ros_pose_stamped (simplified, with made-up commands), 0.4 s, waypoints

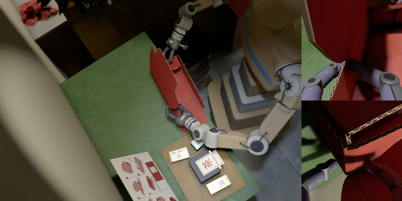R 519 -118 932, 64 56 -52, -22 79 58, 41, tips 0 -30 146, 0 28 146. L 539 125 914, 52 -80 -30, -86 -49 -18, 0, tips 0 4 145, 0 -10 146. Base. Camera 511 689 2549, 7 -35 -93, -97 19 -14
right_pose: {position: {x: 0.5192, y: -0.1177, z: 0.9325}, orientation: {x: 0.012, y: 0.873, z: 0.328, w: 0.361}}
right_gripper: {position: 0.0414}
right_thumb: {thumb_x: 0.0000, thumb_y: -0.0297, thumb_z: 0.1460}
right_index: {index_x: 0.0000, index_y: 0.0284, index_z: 0.1465}
left_pose: {position: {x: 0.5389, y: 0.1248, z: 0.9140}, orientation: {x: 0.669, y: -0.451, z: 0.543, w: 0.231}}
left_gripper: {position: 0.0000}
left_thumb: {thumb_x: 0.0000, thumb_y: 0.0037, thumb_z: 0.1447}
left_index: {index_x: 0.0000, index_y: -0.0099, index_z: 0.1461}
base: {forward: 0.0000, left: 0.0000, turn_left: 0.000}

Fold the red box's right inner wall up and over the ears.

right_pose: {position: {x: 0.5187, y: -0.1117, z: 0.9216}, orientation: {x: -0.028, y: 0.899, z: 0.256, w: 0.353}}
right_gripper: {position: 0.0383}
right_thumb: {thumb_x: 0.0000, thumb_y: -0.0295, thumb_z: 0.1459}
right_index: {index_x: 0.0000, index_y: 0.0250, index_z: 0.1461}
left_pose: {position: {x: 0.5375, y: 0.1249, z: 0.9094}, orientation: {x: 0.672, y: -0.452, z: 0.539, w: 0.232}}
left_thumb: {thumb_x: 0.0000, thumb_y: -0.0141, thumb_z: 0.1347}
left_index: {index_x: 0.0000, index_y: 0.0210, index_z: 0.1271}
